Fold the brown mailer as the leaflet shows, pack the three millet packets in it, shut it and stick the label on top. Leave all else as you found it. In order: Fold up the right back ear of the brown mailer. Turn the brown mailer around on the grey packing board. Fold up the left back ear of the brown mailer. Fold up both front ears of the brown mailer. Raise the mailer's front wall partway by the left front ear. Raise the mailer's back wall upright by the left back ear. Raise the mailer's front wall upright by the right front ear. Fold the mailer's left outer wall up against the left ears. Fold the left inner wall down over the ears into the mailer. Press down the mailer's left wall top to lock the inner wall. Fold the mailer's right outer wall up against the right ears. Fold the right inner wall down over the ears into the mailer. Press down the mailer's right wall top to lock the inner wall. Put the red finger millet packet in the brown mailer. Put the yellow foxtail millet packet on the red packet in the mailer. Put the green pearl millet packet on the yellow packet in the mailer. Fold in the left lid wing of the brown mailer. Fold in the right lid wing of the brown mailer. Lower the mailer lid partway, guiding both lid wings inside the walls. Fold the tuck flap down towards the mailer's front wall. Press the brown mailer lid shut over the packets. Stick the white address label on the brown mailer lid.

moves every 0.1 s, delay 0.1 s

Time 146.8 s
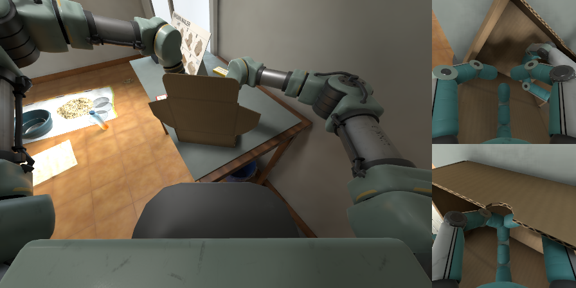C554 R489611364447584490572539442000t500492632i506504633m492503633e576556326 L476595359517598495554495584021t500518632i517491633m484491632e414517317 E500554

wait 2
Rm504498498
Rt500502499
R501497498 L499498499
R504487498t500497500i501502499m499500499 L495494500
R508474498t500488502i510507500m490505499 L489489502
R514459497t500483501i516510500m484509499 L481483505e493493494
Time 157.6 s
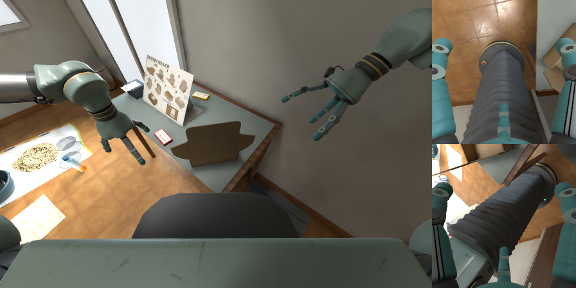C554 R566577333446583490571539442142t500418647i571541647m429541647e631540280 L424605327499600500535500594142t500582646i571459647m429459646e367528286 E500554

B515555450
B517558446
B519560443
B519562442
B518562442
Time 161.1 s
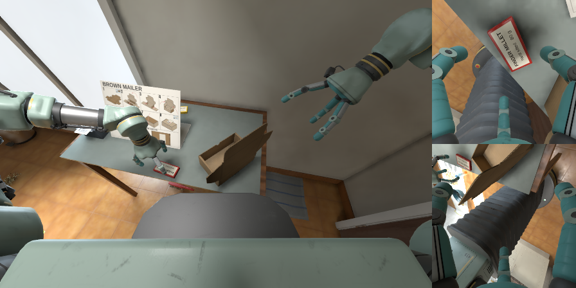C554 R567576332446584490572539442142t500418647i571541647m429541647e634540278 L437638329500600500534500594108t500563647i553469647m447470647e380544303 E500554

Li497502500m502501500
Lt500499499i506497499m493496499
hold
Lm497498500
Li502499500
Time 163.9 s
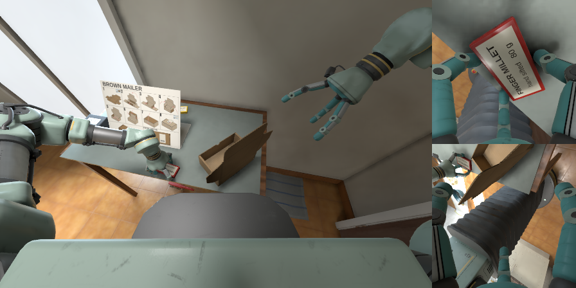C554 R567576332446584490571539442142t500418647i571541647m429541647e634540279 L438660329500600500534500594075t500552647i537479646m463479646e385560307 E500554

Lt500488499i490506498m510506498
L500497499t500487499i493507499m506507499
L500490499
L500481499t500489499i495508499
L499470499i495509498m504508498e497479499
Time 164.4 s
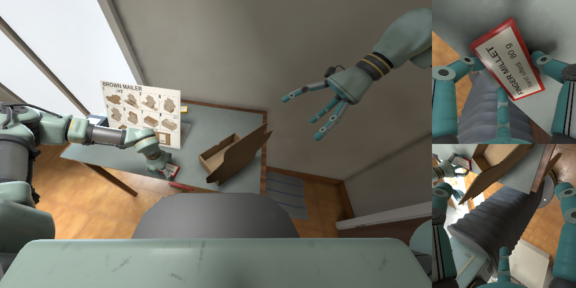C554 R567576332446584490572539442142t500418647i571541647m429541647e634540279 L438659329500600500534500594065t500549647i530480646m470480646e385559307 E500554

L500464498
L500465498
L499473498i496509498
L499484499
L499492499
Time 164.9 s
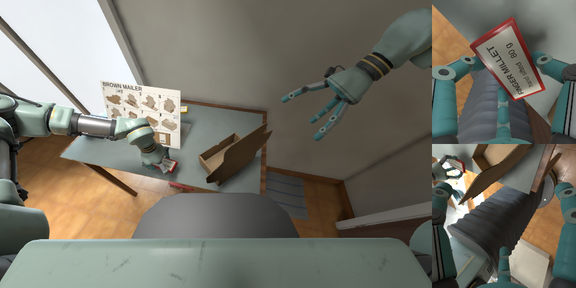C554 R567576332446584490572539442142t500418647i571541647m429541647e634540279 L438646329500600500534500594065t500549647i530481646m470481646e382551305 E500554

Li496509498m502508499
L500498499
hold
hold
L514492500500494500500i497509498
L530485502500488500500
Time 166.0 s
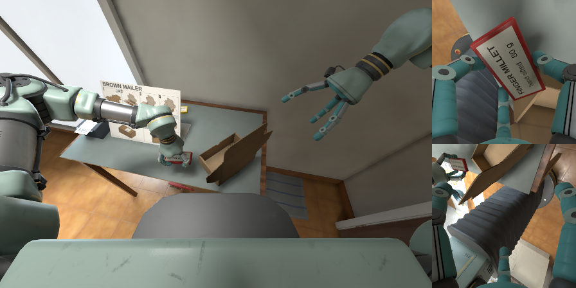C554 R567576332446584490572539442142t500418647i571541647m429541647e634540279 L461635331500600500502500600065t500550647i530481646m470481646e396548315 E500554

L576487506500466500500e566509529
Re499499503 L576498506500464500500e569517525
L575508508501465499500e569524519
L569524510501470499500e568532513
L561538511501476499500
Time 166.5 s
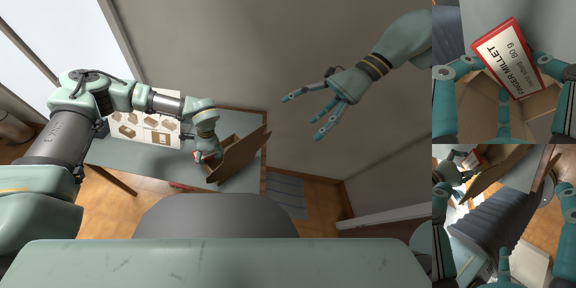C554 R567577332446584490572539442142t500418647i571541647m429541647e634540279 L494634334500600500453500589065t500550647i530482645m469482646e424552327 E500554

L545553511
L530561509500493499500
L514554506
L504538502
L499520500
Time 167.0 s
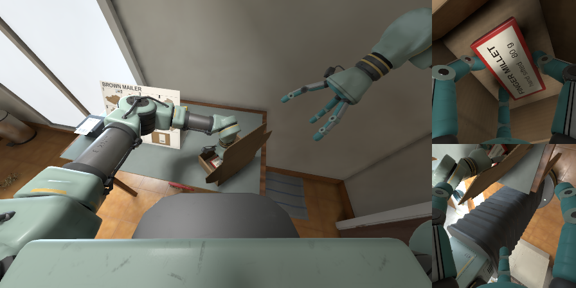C554 R567577332446584490571539442142t500418647i571541647m429541647e634540279 L510656338500600499439501579065t500550647i530482645m469482646e444570327 E500554

Lt500491499i498505499m502505499
L499501499501500500500t500497500i500502500m500502500
Lt500501500i501500500m499500500
Lt500502500i502499500m498499500
Lt500503500i503499500m497498500
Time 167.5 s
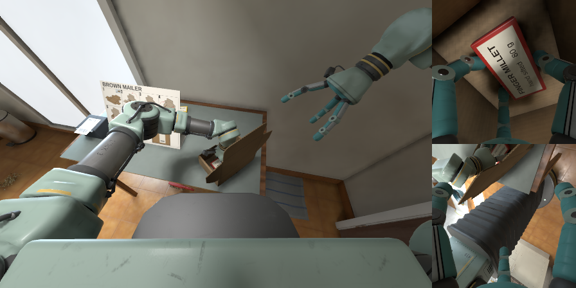C554 R567577332446584490571539442142t500418647i571541647m429541647e634540279 L510659339500600500439500579067t500552647i531481646m469481646e445574326 E500554

Lt500503500i504498500m496498500
Lt500509500i515493501m485492501
Lt500506500i514493501
Lt500501499
Lt500496500
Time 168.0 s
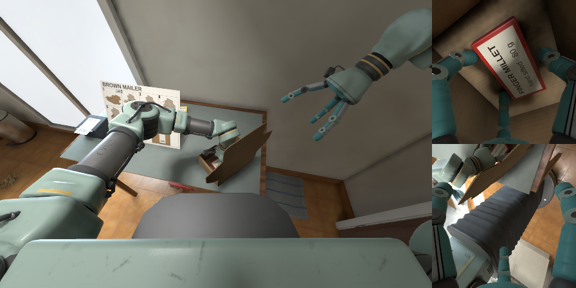C554 R567577332446584490571539442142t500418647i571541647m429541647e634540279 L510659339500600500439500579093t500560647i544474647m455474647e445574326 E500554

Lt500495500
hold
hold
L496484498
L493467497t500504500i505497500m496498500
L487448496t500505500m495498500
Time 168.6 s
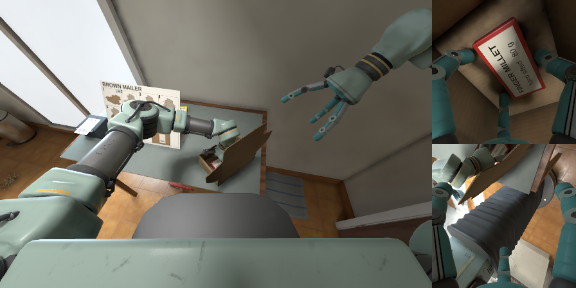C554 R567577332446584490571539442142t500418647i571541647m429541647e634540279 L509657338500600500439500579093t500555647i547473647m453473647e445573327 E500554

L479439495500499500500
L465440493500497500500
L451447492500494500500
L439458491499492500500
L432466491499491500500
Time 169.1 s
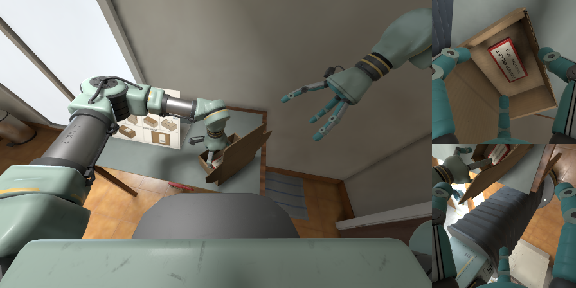C554 R567577332446584490571539442142t500418647i571541647m429541647e634540279 L499636337500600501437500577103t500560647i551470647m449471647e431557328 E500554

L429472490499490500500
L428475490500490501500
L429475490500490501500
L429475490500490501500e437479464
L429475490499490500500
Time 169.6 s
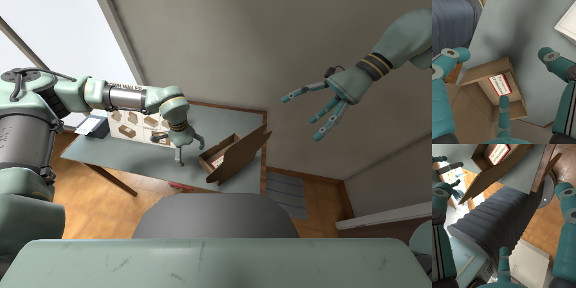C554 R567577332446584490571539442142t500418647i571541647m429541647e634540279 L467622333500600500425500566103t500560647i551470647m449471647e402548319 E500554

L428475490499490500500
L428475490499490500500
L428475490500490500500
L428475490500490501500
L428475490500490501500
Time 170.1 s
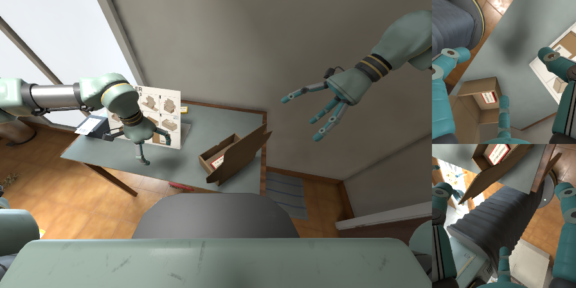C554 R567577332446584490571539442142t500418647i571541647m429541647e635540279 L436612329501600500416501554103t500560647i551470647m449471647e377542298 E500554

L429475490500490501500
L429475490500490500500
L430475490500490500500
L429475490500490501500
L429475490500490501500
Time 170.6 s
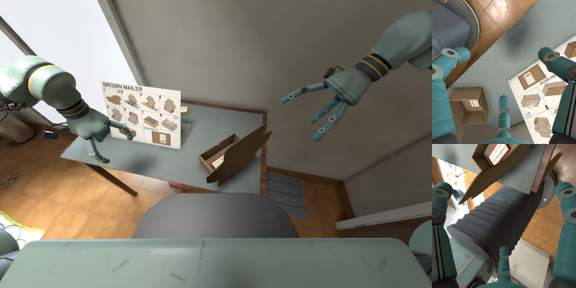C554 R567577332446584490571539442142t500418647i571541647m429541647e635540279 L405602326501600500409501541103t500560647i551470647m449471647e361541273 E500554

L429475490500490501500
L430474490500490501500
L430474490499490501500
L430474491499490501500
L429474491500490501500
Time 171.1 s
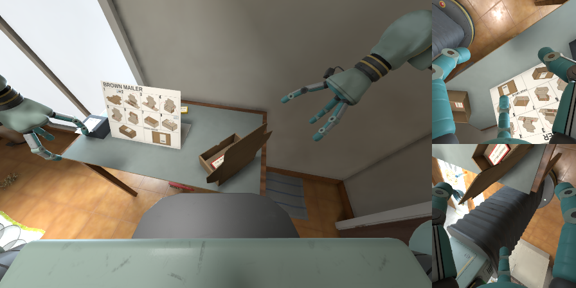C554 R567577333446584490572539442142t500418647i571541647m429541647e635540279 L375591322501600500404501527103t500560647i551470647m449471647e356544256 E500554

L429474491500490501500
L431475490500490501500
L443479492500492501500
L457483494500494501500
L475489496
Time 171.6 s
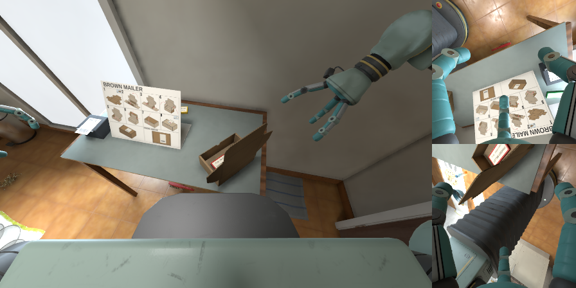C554 R567577333447584490572539442142t500418647i571541647m429541647e635540279 L346582319501600500401501513103t500560647i551470647m449471647e355544252 E500554

hold
hold
hold
hold
hold
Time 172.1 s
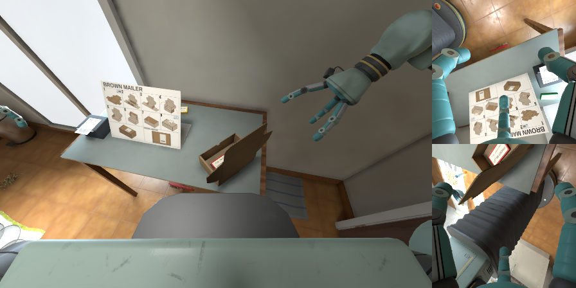C554 R567577333447584490572539442142t500418647i571541647m429541647e635540279 L342580318500600500401500512103t500560647i551470647m449471647e355543252 E500554

L501498499
L502497499
hold
hold
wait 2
B499502496
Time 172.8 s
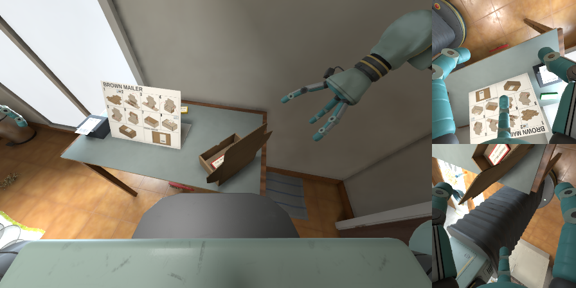C554 R567577333447584490572539442142t500418647i571541647m429541647e635540279 L342580318500600500401500512103t500560647i551470647m449471647e355543253 E500554

B497507490
B495512482
B494517474
B492521467
L498500499 B490526460
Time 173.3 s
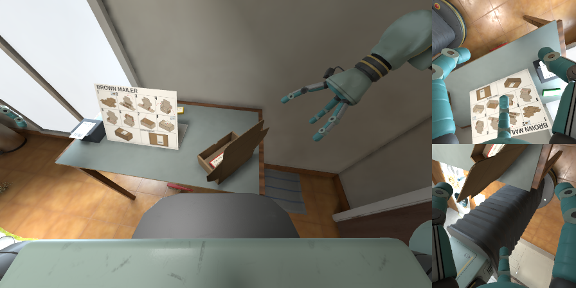C554 R567577332446584490571539442142t500418647i571541647m429541647e635540281 L342579318500600500401500512103t500560647i551470647m449471647e355543251 E500554

B489530453
B488534447
B487537441
B485541436
B484544431
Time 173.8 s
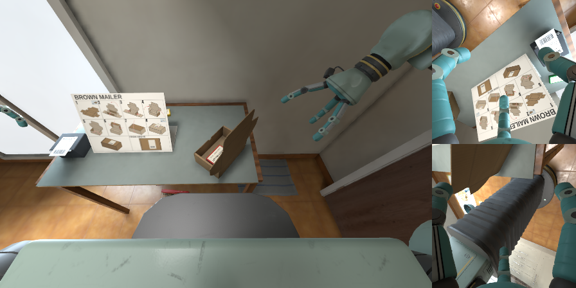C554 R567577333446584490571539442142t500418647i571541647m429541647e635540283 L342580319500600500401500512103t500560647i551470647m449471647e356543250 E500554

B484547427
B484550423
B483552420
B482553418
B482554417
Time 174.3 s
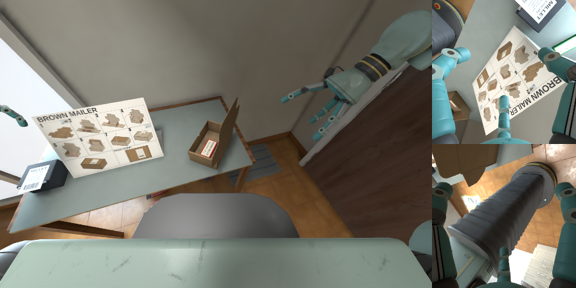C554 R567577333446584490571539442142t500418647i571541647m429541647e636540285 L342580319500600500401500512103t500560647i551470647m449471647e357543250 E500554

B482554416
B482554415
B482554416
B482554417
L500499499 B482553419
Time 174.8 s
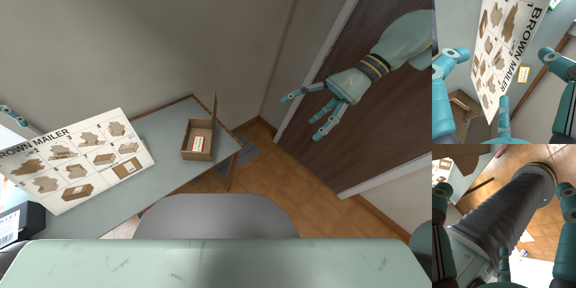C554 R567577333446584490571539442142t500418647i571541647m429541647e636540285 L342580319500600500401500512103t500560647i551470647m449471647e357543250 E500554

B483551422
B484548425
B484546429
B485543433
B486539439
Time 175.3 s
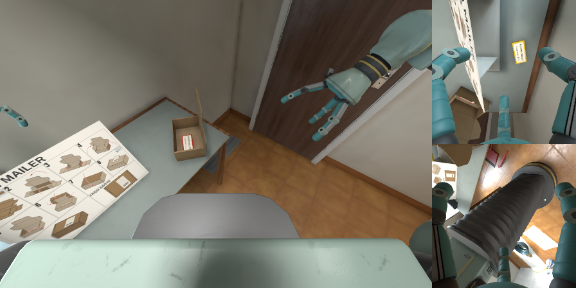C554 R567577333447584490572539442142t500418647i571541647m429541647e636540284 L342580319500600500401500512103t500560647i551470647m449471647e357543251 E500554

B487536444
B488532450
B490528456
B492523463
B493519470
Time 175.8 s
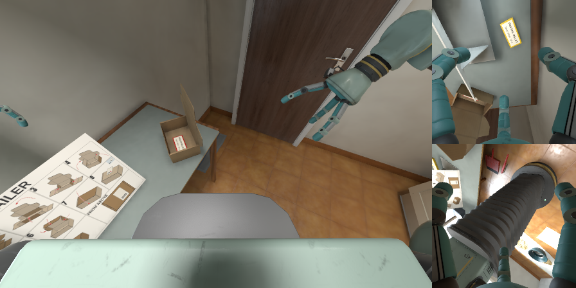C554 R568577333447584490572539442142t500418647i571541647m429541647e636540282 L342580319500600500401500512103t500560647i551470647m449471647e357543252 E500554

B494514478
B496509486
B498504493
hold
hold
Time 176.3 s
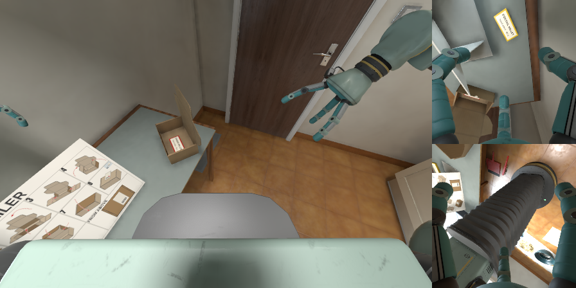C554 R568577333447584490572539442142t500418647i571541647m429541647e636540280 L343580319500600500401500512103t500560647i551470647m449471647e356543253 E500554

hold
hold
hold
L499512497
L500528497
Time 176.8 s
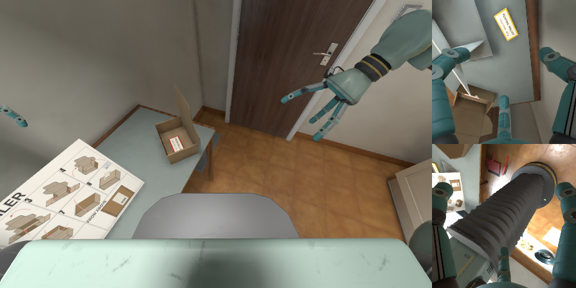C554 R567577333447584490572539442142t500418647i571541647m429541647e635540279 L342580319500600500401500512103t500560647i551470647m449471647e355543253 E500554

L500547497
L499558497
L498565497
L498568496
L499569496
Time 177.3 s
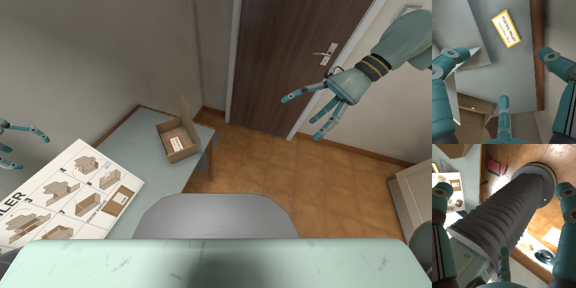C554 R567577333447584490572539442142t500418647i571541647m429541647e635540279 L341602318500600499401500512103t500560647i551470647m449471647e354548249 E500554

L499568496
L499568496501501500500
L498565496
L498555497
L499541497
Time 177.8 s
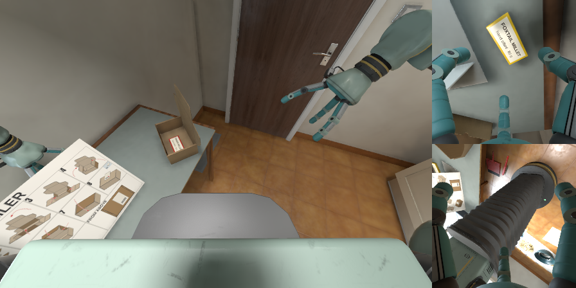C554 R567577333447584490572539442142t500418647i571541647m429541647e635540279 L340632317500600499401500512103t500560647i551470647m449471647e354552250 E500554

L500523498
hold
L501501499
hold
hold
hold
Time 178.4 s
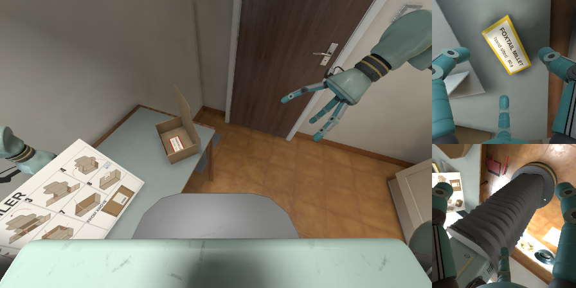C554 R567577333447584490572539442142t500418647i571541647m429541647e635540279 L340641316500600500401500512103t500560647i551470647m449471647e355554253 E500554

hold
L501506499
L501514499e501501511
L501524499e503503515
L501530499e504504518
L501535498
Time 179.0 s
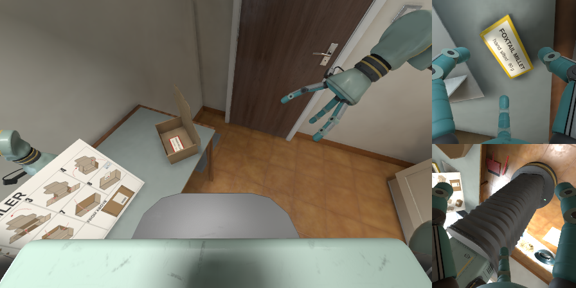C554 R567577333447584490572539442142t500418647i571541647m429541647e635540279 L340647316500600500401500512103t500560647i551470647m449471647e355554255 E500554

L501535498
L501530499
L501522499t500493500i497502500m503501500
L501512499t500485500i490506500m510505500
Lt500487500i490506500
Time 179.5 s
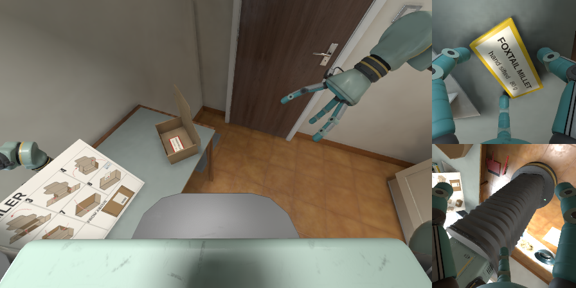C554 R567577333447584490572539442142t500418647i571541647m429541647e635541279 L340661316500600500401500512099t500556647i550471647m450471647e357558262 E500554

Li490506500m510506500
Lt500509500i490506500m510506500
Lt500500499i499501500m500501500
Lt500495499i496502499m503502499
Lt500487499i493504499m507504499
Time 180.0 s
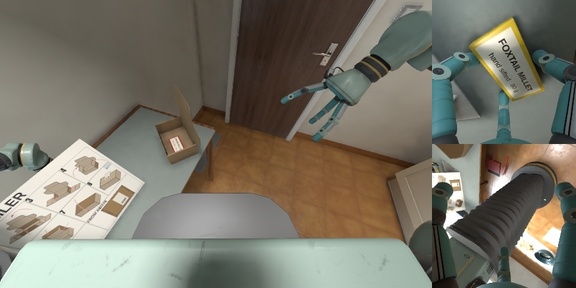C554 R567577333446584490572539442142t500418647i571541647m429541647e635541279 L340661316500600500401500512078t500551647i539477647m460477647e357559263 E500554

Lt500488499i490506498m510506498
hold
L501497499t500488498i490509498m509508498
L501490499i493509498
L501480499m506507499
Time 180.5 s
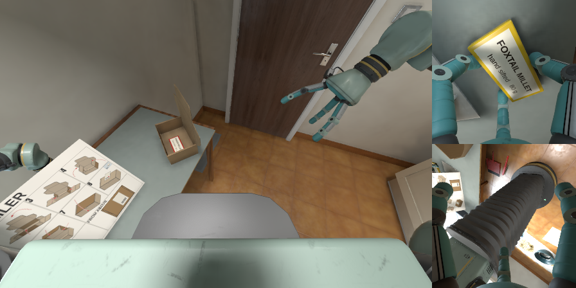C554 R567577333447584490572539442142t500418647i571541647m429541647e635541279 L340661316500600500401500512070t500546647i534477646m465478646e357559263 E500554

L501469499
L500462499
L501465499i495509499m505508499
L501472499
L501483499
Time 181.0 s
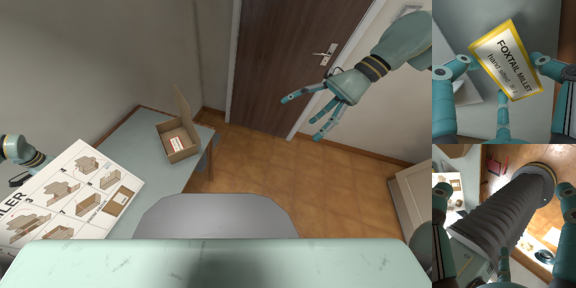C554 R567577333447584490572539442142t500418647i571541647m429541647e635541279 L340649316500600500401500512070t500547647i534478646m465478646e356555257 E500554

hold
Li495509498m504508499
hold
hold
L507493512500499500500
L514487527500497500500i496510498m503508498
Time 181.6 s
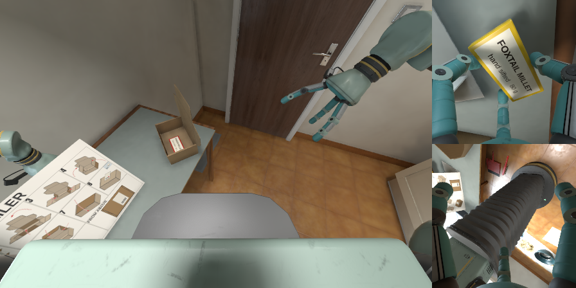C554 R567577333447584490572539442142t500418647i571541647m429541647e635541279 L340646316500600500401500512070t500547647i534478646m465478646e355554255 E500554

L523481547500496500500
L529477558500495500500
L532474565500495500500
L534473566500495501500i497509498m502508499
L537474564500494501500
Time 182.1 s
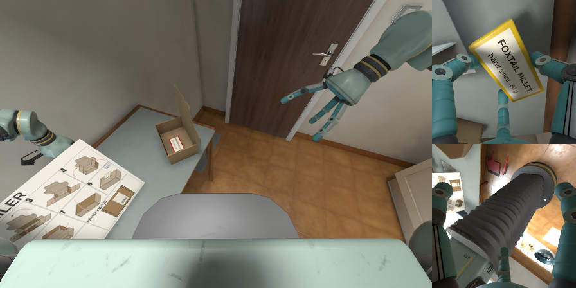C554 R567577333447584490572539442142t500418647i571541647m429541647e635540279 L349639335501600500400501507070t500547647i534479646m465478646e360553271 E500554

L542475560501493501500
L552479551501491500500
L561483542501490500500
L570488531500489500500
L574492524500488500500e526494531
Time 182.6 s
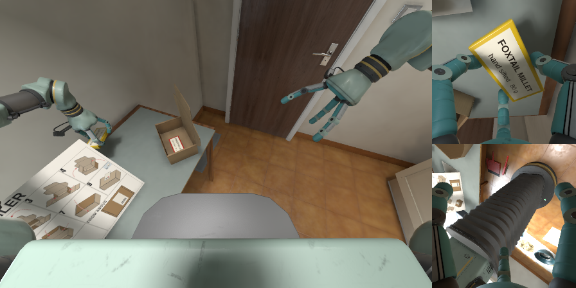C554 R567577332447584490572539442142t500418647i571541647m429541647e635540279 L368630360500600500400500495070t500547646i534479646m465479646e371550291 E500554

L576494519500487500500t500487498i497509499m501508499e527494531
L577495516500487500500
L577496513501487500500i492506499m507505499
L578499508501487499500
L578503500500488499500
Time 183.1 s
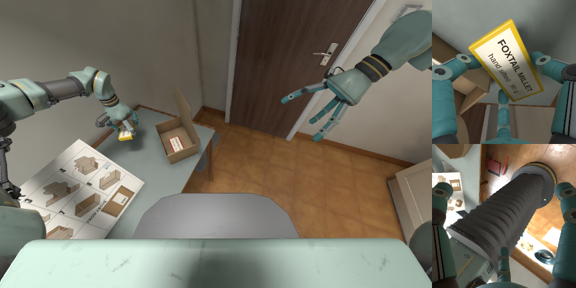C554 R567577332447584490572539442142t500418647i571541647m429541647e635540278 L401628369500600500403500477070t500547646i534478646m465479646e381548304 E500554

L577506493500489499500
L576509487500489500500i494508498m505507498
L575513484500489500500
L571520488500490500500
L562530494500491499500
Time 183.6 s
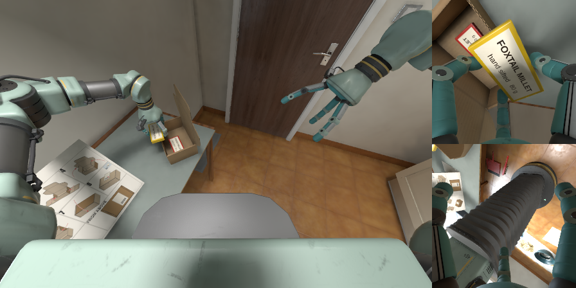C554 R567577332446584490572539442142t500418647i571541647m429541647e635540278 L434631367500600500408500461068t500547646i533478646m467478646e393550313 E500554

L539545506i495509498m504508499e537532519
L516556514e533538514
L501552513
L497537507
L497519501501500500500
